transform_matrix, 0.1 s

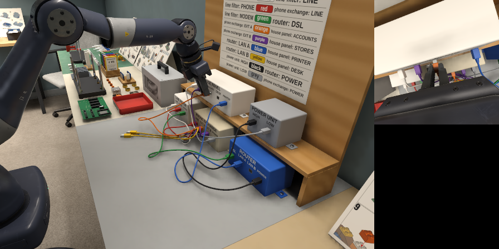R 724 91 162, 40 1 -92, 1 -100 0, 13. Base. Camera 299 -643 486, 39 79 -48, 90 -44 1
matrix: 0.918 0.012 0.397 0.724 0.011 -1.000 0.006 0.091 0.397 -0.001 -0.918 0.162; gripper: 0.013
base: 0.000 0.000 0.000

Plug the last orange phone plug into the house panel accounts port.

matrix: 0.915 0.012 0.404 0.731 0.011 -1.000 0.006 0.091 0.404 -0.001 -0.915 0.163; gripper: 0.000
